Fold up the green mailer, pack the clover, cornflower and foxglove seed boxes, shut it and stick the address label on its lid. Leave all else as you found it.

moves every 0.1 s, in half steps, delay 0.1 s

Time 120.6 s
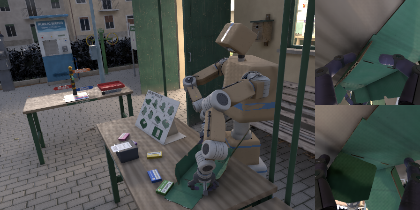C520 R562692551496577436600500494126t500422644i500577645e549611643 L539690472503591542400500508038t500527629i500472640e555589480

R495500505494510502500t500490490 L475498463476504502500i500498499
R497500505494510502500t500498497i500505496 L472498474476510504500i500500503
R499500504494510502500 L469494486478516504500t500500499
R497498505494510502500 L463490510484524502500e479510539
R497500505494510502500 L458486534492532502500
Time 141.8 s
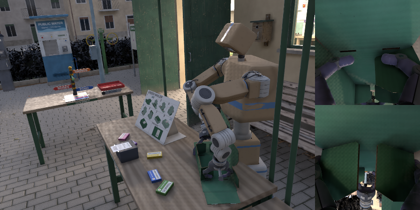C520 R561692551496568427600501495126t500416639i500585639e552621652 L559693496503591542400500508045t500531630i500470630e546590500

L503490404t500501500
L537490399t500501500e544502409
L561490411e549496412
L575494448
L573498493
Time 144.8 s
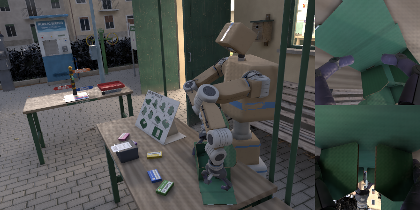C520 R561692550495568427600500493126t500414638i500584640e552621652 L554687473509595530426486566045t500531630i500470631e548586493

L494476469490578524500
L493480467490578524500e498488507
L492492463490576524500e501496496
L495522458493558519500e508522475
L497548457495538512500
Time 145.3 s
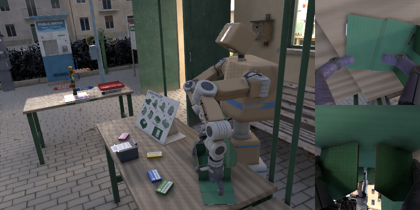C520 R561692550495568427600500493126t500414638i500584640e552621652 L551682463504599516490484598045t500531630i500470631e547583496

L499538473
L502512491499506502500
hold
hold
L505516503
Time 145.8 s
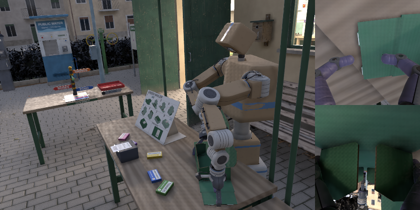C520 R561692550495568427600500493126t500414638i500584640e552621652 L551690457502599514508486599045t500531630i500470631e549590491

L507534502500498500500
L507534502
L505524505
L504510514
L504500522
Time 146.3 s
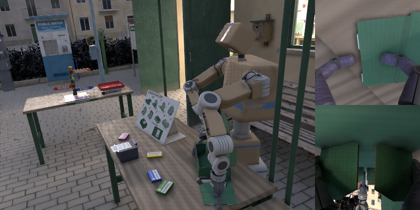C520 R561692550495568427600500493126t500414638i500584640e552621652 L551697457502599514507486599045t500531630i500470630e550595490

L503498526
L503496526
L503486518506500500500i500499501
L503472512512500499500i500501501
L504462507516500500500
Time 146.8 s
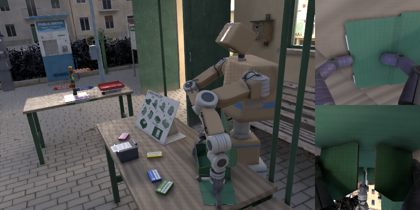C520 R561692550495568427600500493126t500414638i500584639e552621652 L552696462501599515508485599048t500531630i500467631e548594494

L503458510516500500500i500505500
L503456512516500498500i500506499e513464465
L502456514516500498500i500508499e516460467
L501460520515500500500i500509498e511470478
L503468518508500500500i500510498e501482496
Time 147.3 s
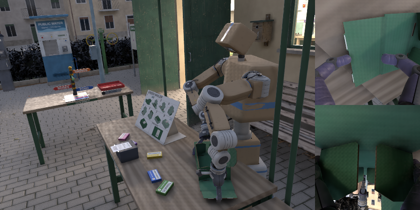C520 R561692551495568427600500493126t500414638i500584639e552621652 L552686463503596528507472596050t500531630i500464632e552586486

L501488496498500501500i500511497
L500510469490500501500i500511497
L499532459482500501500
L501544466480500501500i500499500
L500530484i500495501
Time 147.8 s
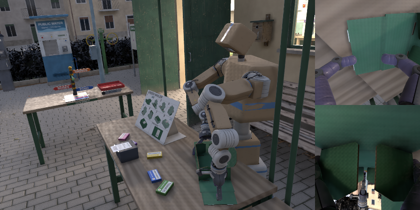C520 R561692550495568427600500493126t500414638i500584639e552621652 L552685460502596526507474596041t500531630i500474629e552586485

L501508496494500502500
hold
hold
L503514503494500500500
L503530503490500501500
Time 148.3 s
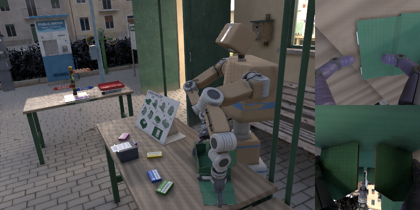C520 R561692550495568427600500493126t500414638i500584639e552621652 L551690457502598519507481598044t500531630i500470630e551589487

L504528505492500500500
L504520505496500501500
L502510514
L504502524
L505498532i500499501
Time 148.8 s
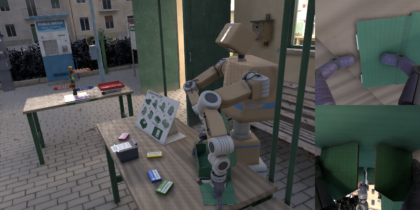C520 R561692550495568427600500493126t500414638i500584639e552621652 L552697457501599514507486599044t500531630i500470630e550593490

L504494530502500499500i500499502
L504480522510500499500
L502464514518500499500
L503452512520500499500i500506500
L502444516522500498500i500508499
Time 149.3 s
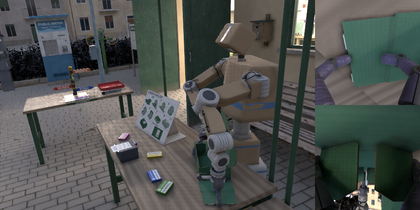C520 R561692551495568427600500493126t500414638i500584639e552621652 L552694463502598519507481598051t500531630i500463632e549591491

L502444524520500499500i500510498e513460472
L502452524515500500500i500512497e509454481
L501478498502500499500i500513496e508476485
L499506467492500500500i500513496
L499532457484500500500i500510497
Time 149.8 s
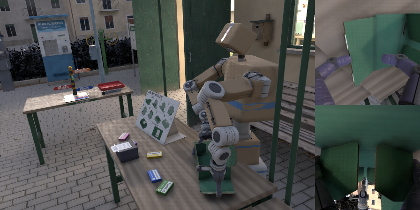C520 R561692551495568427600500493126t500414638i500584639e552621652 L552683465502596529507471595048t500531630i500467631e552582486

L500542463482500501500i500501500
L500528484488500501500i500496501
L501508496i500494502
hold
hold
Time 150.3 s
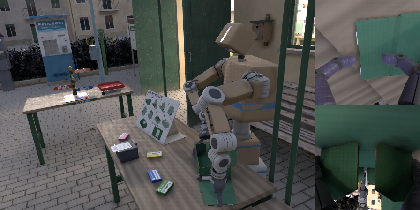C520 R561692550495568427600500493126t500414638i500584639e552621652 L551691457502598519507481598043t500531630i500472630e552588486

L502512501494502502500
L503528503488502501500
L503530503490500501500
L502522506
L503510512
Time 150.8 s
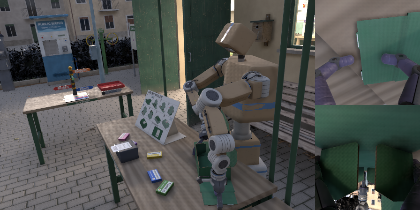C520 R561692550495568427600500493126t500414638i500584639e552621652 L552695457502599514507486599045t500531630i500470631e550591489

L505502519
L504498524
L502498524
L502498524
L504496524
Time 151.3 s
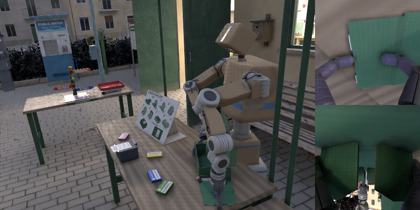C520 R561692550495568427600500493126t500414638i500584639e552621652 L552697460501599513507487599045t500531630i500469630e549592492

L503482520510500499500i500502501
L502466516518500499500i500505501
L504452514523500500500i500508500
L504444515522500498500i500511499
L504446524520500499500i500513497
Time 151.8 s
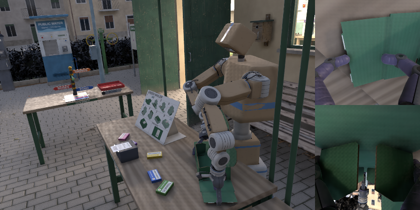C520 R561692551495568427600500493126t500414638i500584639e552621652 L552691464502598522507478597054t500531630i500461633e550588490

L502454524514500498500i500515497
L501478498504500499500i500516496e508488485
L497504466492500500500i500516496e511502480
L498532455484500502500
L500544461482500503500i500501499
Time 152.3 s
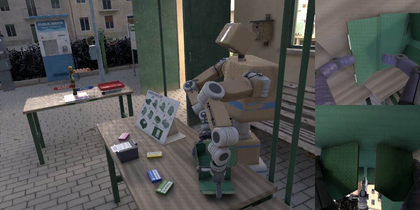C520 R561692551495568427600500493126t500414638i500584639e552621652 L552683464503596528507471596044t500531630i500470631e552583486

L501528479488500501500i500494501
Li500493502
Li500494502
hold
L502500501498500501500
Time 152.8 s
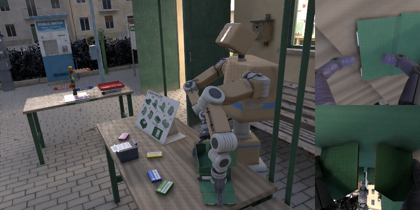C520 R561692550495568427600500493126t500414638i500584639e552621652 L552690457502598519507481598044t500531630i500471630e552587486

L503514503494500502500
L503526503492500500500
L503526503492500500500
L502518508
L505508519
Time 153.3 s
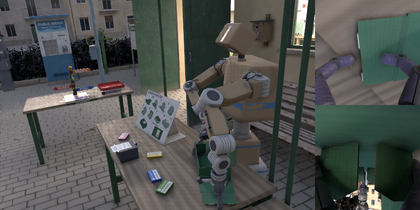C520 R561692550495568427600500493126t500414639i500584639e552621652 L552695457502599515507485599045t500531630i500470631e551591488

L505498534504500501500
L505490540510500499500
L504482536514500498500
L504468530520500499500i500505499
L503454526529500498500i500510498
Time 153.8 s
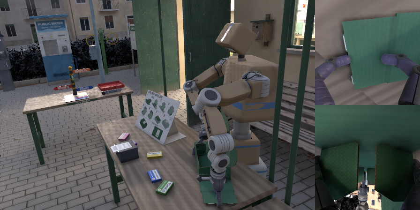C520 R561692551495569427600500493126t500414638i500584639e552621652 L552695463502598519507481598053t500531630i500461632e550590490

L503440526529500498500i500513497
L505432532525500499500i500517497e520458474
L504430545518500499500i500520496e509440494
L505428555512500499500t500500501i500521497e502434514
L505432565508502500500i500518497e490438540
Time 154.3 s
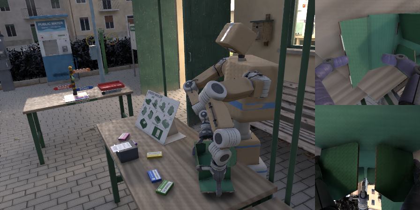C520 R561692551495568427600500493126t500414638i500584639e552621653 L553680469502593537506463593051t500531630i500463630e553580484

L508434568e492434548
L509442578i500505499e493436558
L509454587499500498500t500500499i500501500e489448573
L509472595489500499500i500499501
L506484583484500500500i500497502
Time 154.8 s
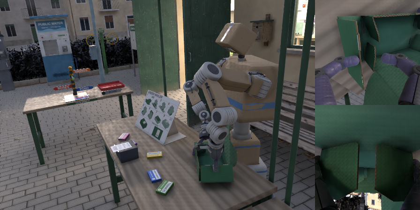C520 R561692550495568427600500493126t500414639i500584639e552621652 L554666488503592539507461592036t500531631i500479628e551563500

L503490510494500500500i500495502
L498486430506500498500i500494502
R503498497500500500500 L496480387508500500500i500494502
L495474381i500495501
L495482389492500500500i500496501e531502423
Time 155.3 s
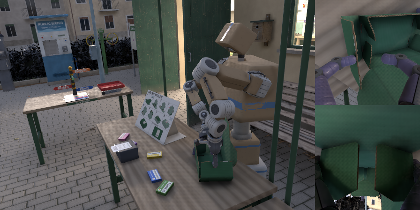C520 R561692550495568427600500493126t500414639i500584639e552621652 L553662484503593536506464593043t500531630i500472630e551561500

L495496391484500500500i500498500
L494516394480500501500
Rt500507504i500486506 L493534398482500503500
L495560412486500502500
L497582428488500503500
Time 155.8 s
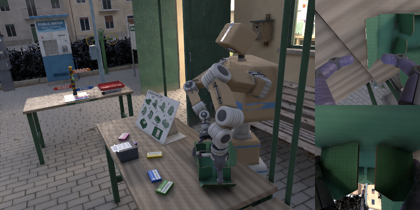C520 R561692550495568427600500493126t500414639i500584639e552621652 L551664456503597526507474596046t500531630i500469631e558565483

L500598463492500502500i500501500
L501600496
L502566508
L502522506
hold
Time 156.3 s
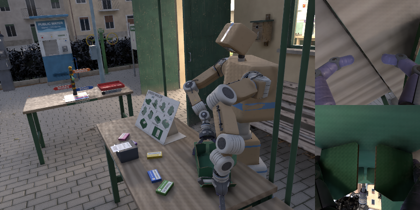C520 R561692550495568427600500493126t500414638i500584639e552621652 L551686446503598521507479597045t500531630i500470631e560584474

L503498503
L505496509
L505492540
L503484574
L503472588504500499500
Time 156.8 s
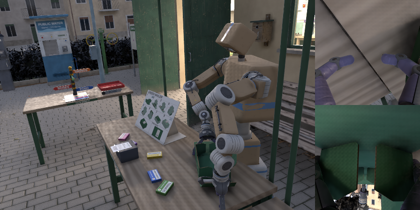C520 R561692550495568427600500493126t500414638i500584639e552621652 L551687447502598521507479598045t500531630i500470631e558583477

L507464587510500499500
L509462580514500498500
L510466574518500497500e496472518
L507474573520502499500
L507484571520500499500
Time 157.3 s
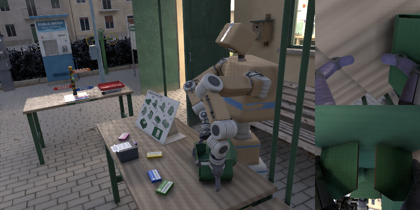C520 R561692550495568427600500493126t500414638i500584639e552621652 L552679471502596529507470595044t500531630i500470631e551574490

L507492571522500498500
L508496568522500498500
L507502564522500498500
L507506556518500499500
L505504534510500499500t500501501
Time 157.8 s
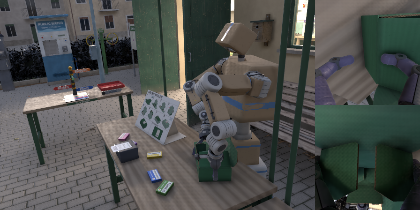C520 R561692550495568427600500493126t500414638i500584639e552621652 L553677487503589545507455589044t500531630i500470631e550574491

L504500515
hold
Lt500504503
Lt500505503
Rt500506503i500490505 Lt500505503
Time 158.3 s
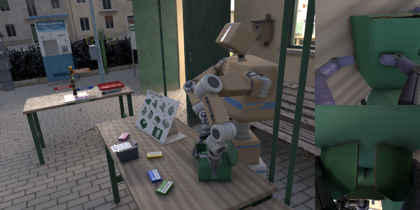C520 R561692551495568427600500493126t500414638i500584639e552621652 L554678493504586551506449585042t500528629i500470631e550576491

Rt500502501i500497502 Lt500505503
Rt500499499i500501499 Lt500505503
Rt500497498i500502498 Lt500505503
Lt500505503
hold
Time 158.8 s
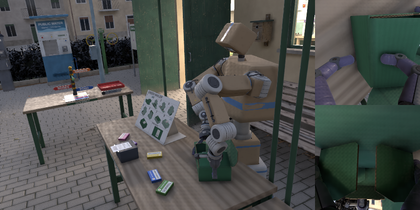C520 R561692550495568427600500493126t500411637i500586638e552621652 L554678493504586551506448585044t500531630i500470631e550576491

L501500504t500504502
L502506516
L503512528496500501500
Ri500499501 L504518530486500502500
Rt500501501 L503522526475500501500
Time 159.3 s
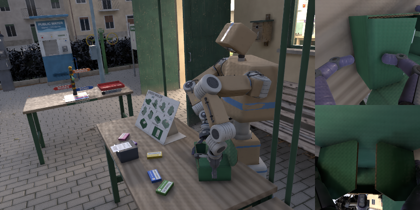C520 R561692550495568427600500493126t500410636i500587637e552621652 L554678494504586551506448585046t500532630i500470631e549576493

L502522516465500501500t500500501
Rt500502501 L505518509461500502500
Ri500498501 L505508503474500503500t500498500
Lt500498500
Lt500497500
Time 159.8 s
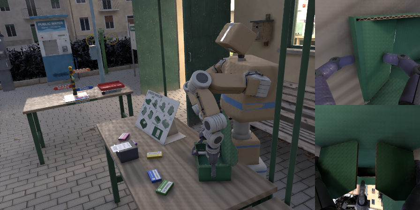C520 R561692550495568427600500493126t500411636i500588637e552621652 L554684499502596528507471596048t500534631i500470631e544575512

Ri500498501
Lt500497501
L500498500498500501500
L500502500496500501500t500500501i500505500
L501516498482500501500t500501500e493530552
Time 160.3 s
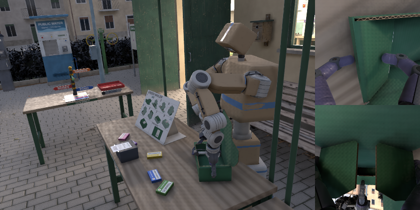C520 R561692550495568427600500493126t500411636i500587637e552621652 L554684499502596527507472596046t500532632i500470631e544575513

L501534498468500503500i500505500e492548591
Ri500498501 L501538498466500503500i500505500
L501532498472500503500i500505500
L503524495480500501500i500505500
L503516495484500500500i500505500
